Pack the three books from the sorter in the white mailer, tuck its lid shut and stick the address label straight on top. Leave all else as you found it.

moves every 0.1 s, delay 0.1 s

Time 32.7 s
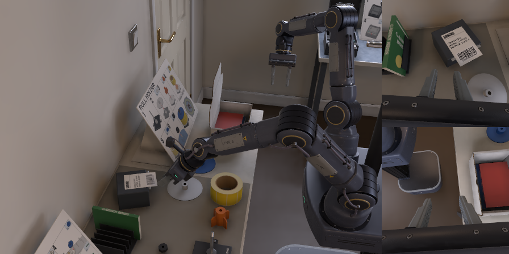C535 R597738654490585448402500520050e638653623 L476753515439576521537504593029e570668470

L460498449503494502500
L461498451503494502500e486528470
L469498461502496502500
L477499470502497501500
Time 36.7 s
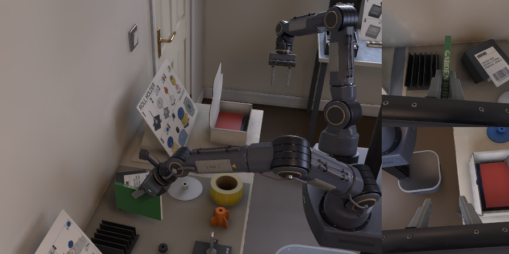C535 R597738654490585448402500520050e638653623 L467745503438574524542505591012e570674457

L556485536496517500500
L556485535496517501500
L557485537496517501500
L557485537497517502500
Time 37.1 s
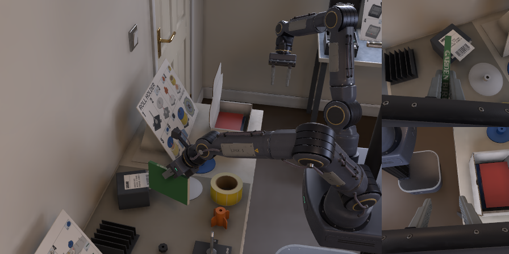C535 R597738653490585448402500520050e638653623 L491739518444576534563511577012e582664456

L555486540497517502500
L552489542497517502500
L549492547498518503500
L545494551498517504500
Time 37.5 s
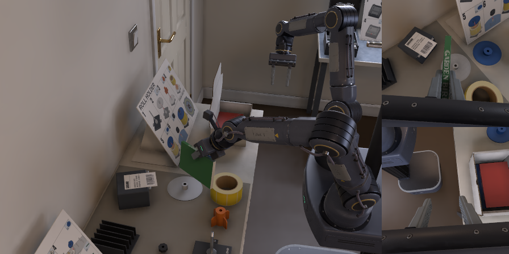C535 R597738654490585448402500520050e638653623 L513735537451575544579517558012e590658458

L540497555498517504500
L536499558499517504500e485500521
L531503559499516504500e479503526
L527505562500515505500e478505535
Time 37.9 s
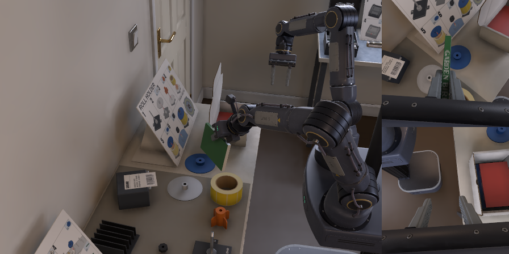C535 R597738654490585448402500520050e638652623 L528735562459574553590524537012e585657468

L522507563500514505500e478507541
L519508562500513505500e479509544
L518509562500513505500
L518509562501513506500
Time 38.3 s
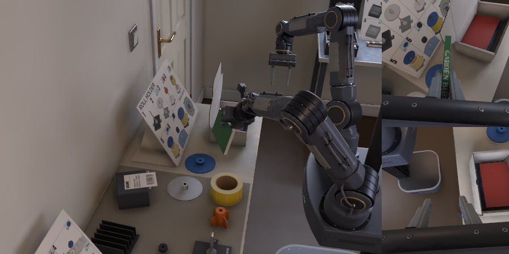C535 R597738654490585448402500520050e638653623 L537739590466572561594530517012e575661487

L517508561501513506500
L517509563501513506500
L516509562501512507500
L517508562502512507500
